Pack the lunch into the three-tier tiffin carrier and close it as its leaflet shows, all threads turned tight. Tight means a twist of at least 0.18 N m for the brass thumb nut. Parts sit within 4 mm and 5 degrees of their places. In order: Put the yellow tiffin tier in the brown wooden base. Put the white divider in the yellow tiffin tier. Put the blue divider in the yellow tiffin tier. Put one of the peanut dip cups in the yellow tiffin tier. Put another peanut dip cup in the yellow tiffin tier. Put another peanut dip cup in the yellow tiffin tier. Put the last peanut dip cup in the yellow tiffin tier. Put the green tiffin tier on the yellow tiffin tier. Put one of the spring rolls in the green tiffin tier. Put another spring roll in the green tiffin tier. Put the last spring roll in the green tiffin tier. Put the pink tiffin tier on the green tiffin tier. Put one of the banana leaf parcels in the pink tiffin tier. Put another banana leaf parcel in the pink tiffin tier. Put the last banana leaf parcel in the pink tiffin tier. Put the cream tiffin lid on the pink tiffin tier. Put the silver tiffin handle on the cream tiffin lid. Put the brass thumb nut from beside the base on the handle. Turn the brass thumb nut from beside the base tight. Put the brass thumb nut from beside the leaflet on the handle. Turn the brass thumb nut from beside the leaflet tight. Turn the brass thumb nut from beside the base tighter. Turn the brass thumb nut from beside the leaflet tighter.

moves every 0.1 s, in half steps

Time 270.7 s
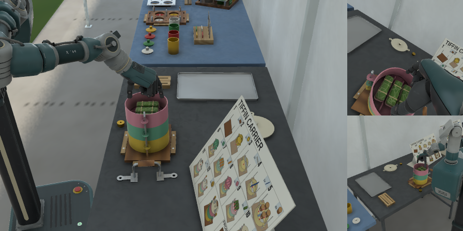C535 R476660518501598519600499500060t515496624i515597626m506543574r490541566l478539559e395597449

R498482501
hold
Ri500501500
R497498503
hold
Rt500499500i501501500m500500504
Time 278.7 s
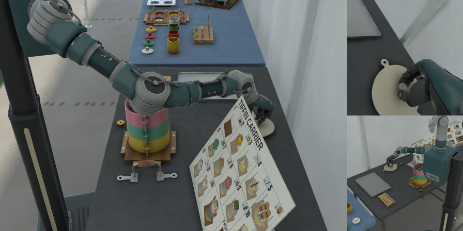C535 R572701539501600503587498549014t515531624i524559626m506560625r490540563l479539556e481640483

R478456511499498498500m500496498l501501498
R460450521499496498500t501510497i499493497r500500497l500501498e494484468
R441442532500496500500t501511497m500495498l500500498e492482462
R432434537500494500500t501512496r500501497l500500498
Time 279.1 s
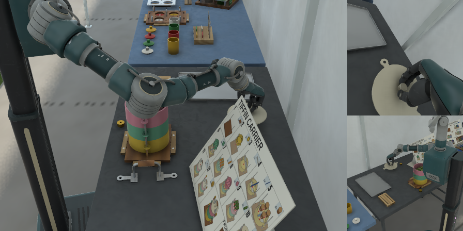C535 R562690543502600503586497551014t515531624i524559625m506560625r490540560l479540554e479637476

R426430539500494500500r500501497l500501498
R426430539501494502500l500501498
R427432541501492502500i499493498r500501498
R427430541500492500500
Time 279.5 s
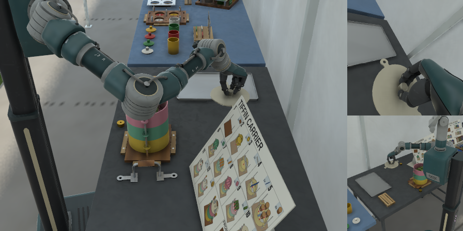C535 R547676551502600503583497556013t515532624i524558625m506560625r490541557l478541552e477634470

R426428542498494501500
R426430542500494503500m500495498r499502499l500501499
R426430542501492502500
R426430542500492500500i499497499m500493497e514478504
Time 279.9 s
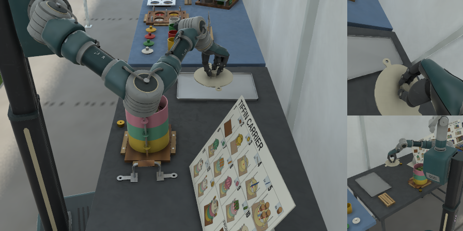C535 R531662560501600503580497560010t516533623i524554624m506561626r490543556l478542551e478631469

R426430542500494500500
R427432541500494503500
R430434538500494503500
R441446532500494500500m500491496
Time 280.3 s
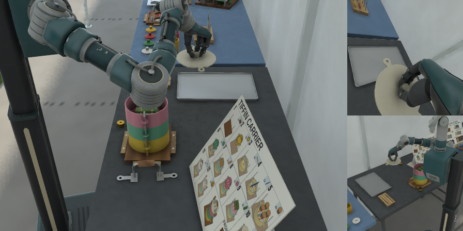C535 R516648568501600503577498564010t516533623i523554624m506561626r490543556l478542551e482627473

R458460525
R475476516500496500500
R488490508
hold
hold
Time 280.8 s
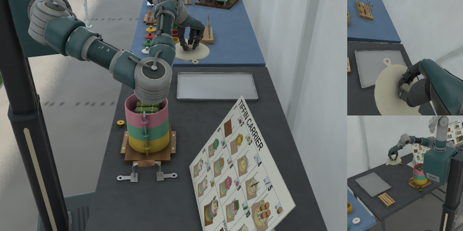C535 R511644570501600503576497565010t516533623i523554624m506561625r490543556l478542551e484625475

Rt499509498 B498497497
B492489487
B483478473
B475468460
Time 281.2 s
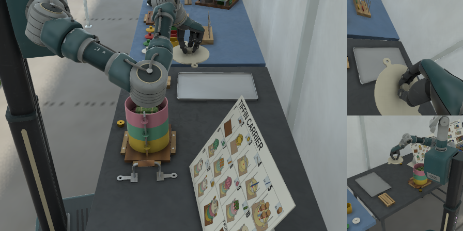C535 R510645562501600502578498562010t516533624i523554624m506561625r490543556l478542551e479625466

B469461452
B466457449
B466458449
B470462454
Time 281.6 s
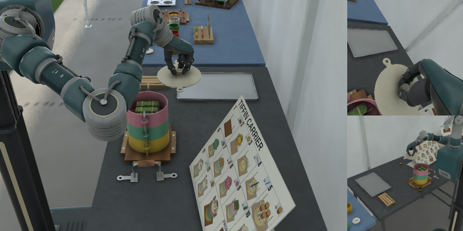C535 R500644521501600503587497550010t516533624i523554624m506561625r490543556l478542551e456625433

Rt498510497i500499500 B477470463
B485480476
B494492489
hold
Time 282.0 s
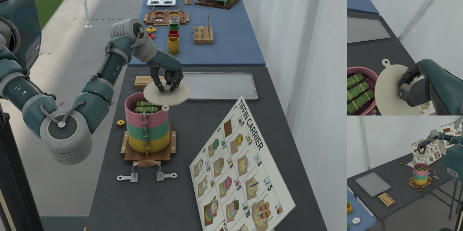C535 R492644501502600503590497543010t515533624i524554625m506561625r490543556l478542551e442626418

hold
hold
hold
hold
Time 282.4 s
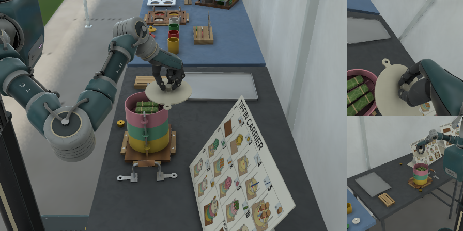C535 R493644503501600502590498543010t515533624i524554625m506561625r490543556l478542551e442625418

hold
hold
hold
hold
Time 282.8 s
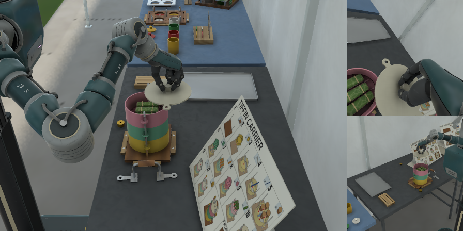C535 R493644502501600502590498543010t515533624i524554625m506561625r490543556l478542551e442625418

R486502512
R472508526
R457514542497498500500i499500500m500490495
R447518552
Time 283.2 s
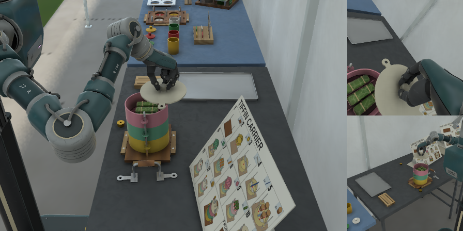C535 R488646507502600502590498543010t515533624i524554625m506561625r490543556l478542551e444627421

R444522555
R446520554498498501500
R457514542m499491496
R469510529497500500500
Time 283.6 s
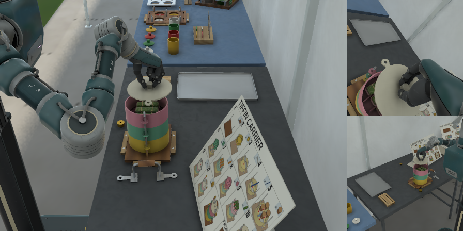C535 R478651517501600501590499544010t515533624i523555625m507561625r490543556l478542551e447631428

R483506514
R492500506
Rt499509497m500490495
hold
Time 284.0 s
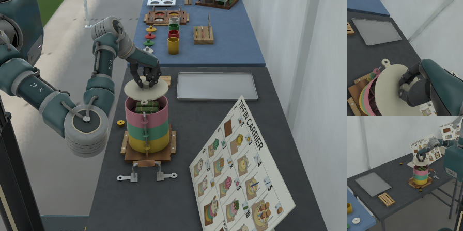C535 R476651519501600500590499544010t515533624i523555625m506561625r490543556l478542551e448632430

hold
R498514504500500503500
R497526505
R495532504
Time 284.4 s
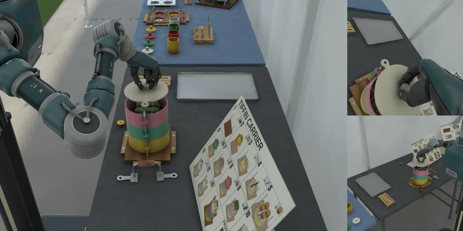C535 R476654519499600500590501544010t515532624i523555625m507561625r490543556l478542551e448633430

R497526503
R497516503
R498504501
hold
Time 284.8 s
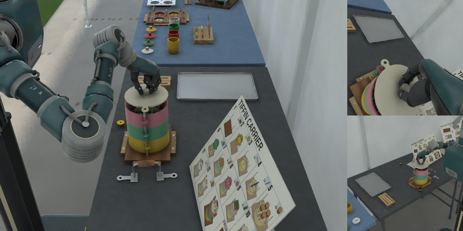C535 R476658519500600500590500544010t515532624i523555625m507561625r490543556l478542551e446635430

Rt499510497i501501500
hold
hold
R497500503
R497500503501502502500
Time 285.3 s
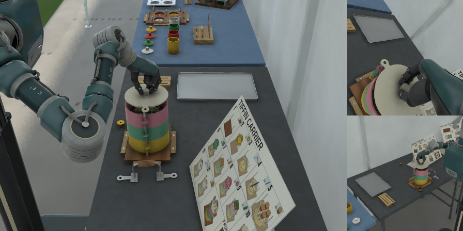C535 R476658519500600500590500544011t515532624i524555625m507561625r490543556l478542551e446636429

R497500503501504502500
R498500501
R498502501500502500500
R497504503500502500500
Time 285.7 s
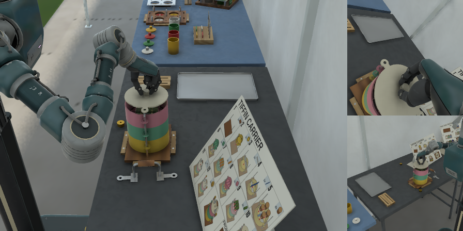C535 R476659519499600501591501542011t515532624i524555625m507561625r490543556l478542551e446636429

R497506503
R497510503
R498512501
R498514501
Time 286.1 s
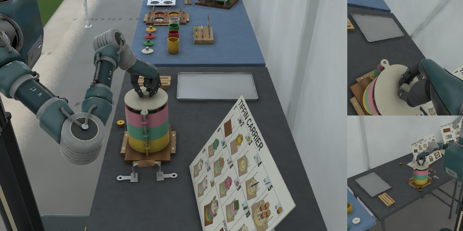C535 R475661519499600501591501542011t515532624i524555625m507561625r490543556l478542551e445637429

R497514503
R497514503
R497514503
R497514500
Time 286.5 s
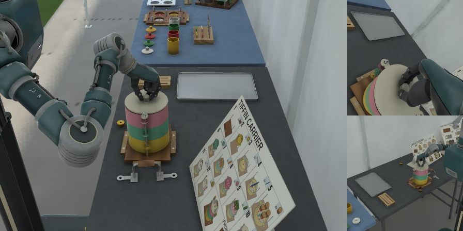C535 R475664519499600501591501542011t515532624i524555625m507560625r490543556l478542551e444639429

hold
hold
R498508501
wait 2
R497504503
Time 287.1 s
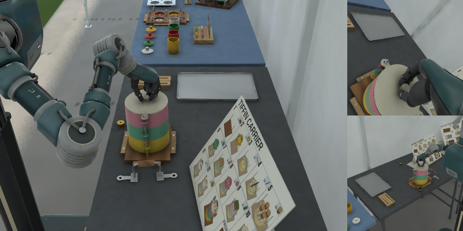C535 R475664519499600502591500542011t515532624i524555625m507560625r490543556l478542551e443639429

R497500503
R498496501
R496492501e505488496
R496492501t500511497
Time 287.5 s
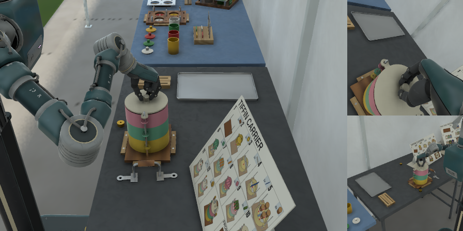C535 R475664519499600501591501542011t515532624i524555625m507560625r490543556l478542551e444638429

hold
hold
hold
R501498502
R504500502501500502500
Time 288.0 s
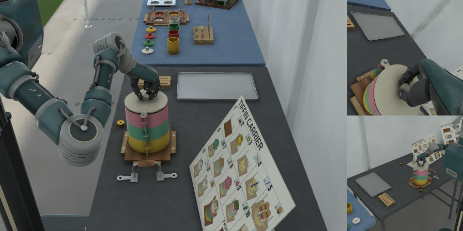C535 R475663519499600501591501542011t515532624i524556625m507561625r490543556l478542551e444638429

R504502502
hold
R498502504
hold
R497502505
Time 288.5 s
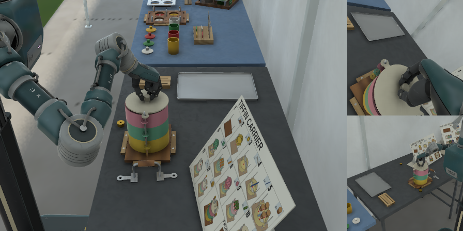C535 R476664519498600502591501542011t515532624i524555625m507560625r490543556l478542551e444638429

R494502505
R493502504
R493504501
R497500497
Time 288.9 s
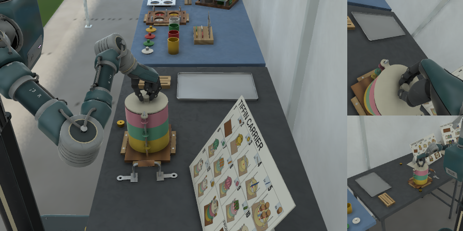C535 R475664519498600502591501542011t515532624i524556625m507560625r490543556l478542551e444638429

hold
R501498502
R503500503
hold
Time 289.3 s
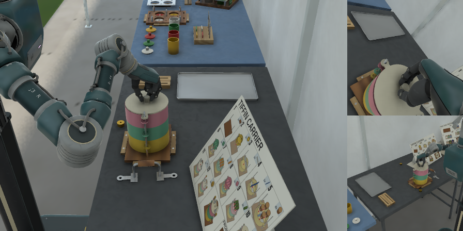C535 R476664519498600502591501542011t515532624i524556625m507560625r490543556l478542551e444638428

R495500504
hold
hold
hold
Rt500505499m499495498
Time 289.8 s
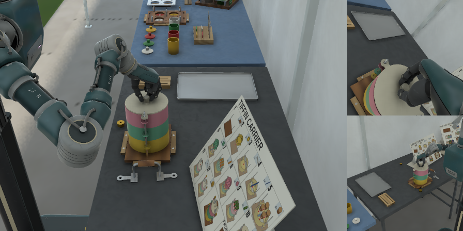C535 R476665519498600502591501542011t515532624i524556625m507560625r490543556l478542551e444638428

Rt500501500m500499500
Rt500499500i500501500m500501500
Rt500498500i500502500m500502500
R500500503t500498500i500503500m500502500
Rt500497500i500504500m500503500
